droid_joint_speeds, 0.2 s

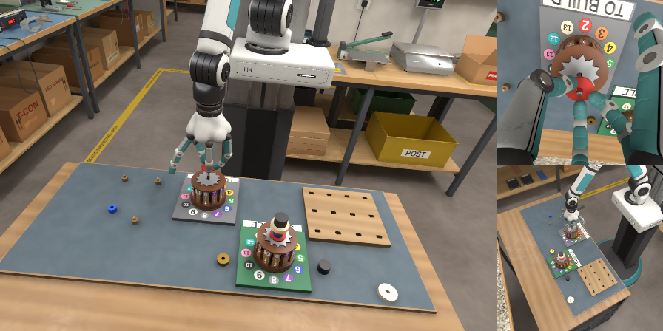R joints 17 28 124 0 28 -62, 467 -122 152, 0 0 -100, 70 72 0, 22, tips 0 -19 146, 90 -29 145, 11 16 147, -11 16 147, -90 -30 145. Torso joints 819. Base. Camera 1102 -19 639, -80 0 -60, -6 99 8

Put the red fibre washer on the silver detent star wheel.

[0.01, 0.05, -0.01, 0.00, -0.04, -0.01, 0.95, 0.000, 0.000, 0.000, 0.000, 0.000, 0.000, 0.000, 0.000, 0.000, 0.000, 0.000, 0.000, 0.000, 0.000, 0.000, 0.000, 0.000, 0.000, 0.00]
